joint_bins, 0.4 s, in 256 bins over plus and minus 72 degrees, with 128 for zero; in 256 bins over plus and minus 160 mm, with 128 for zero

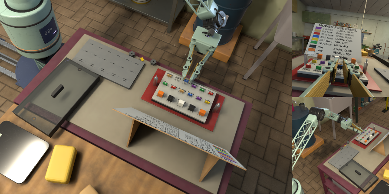R joints -16 67 67 -75 96 -44, 982 -66 939, 2 -99 -11, -100 -2 0, 17. Torso joints 26. Base. Camera 1022 -716 1800, -16 47 -87, 89 44 8

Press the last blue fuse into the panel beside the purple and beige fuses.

128 129 128 128 128 129 0 128 128 128 128
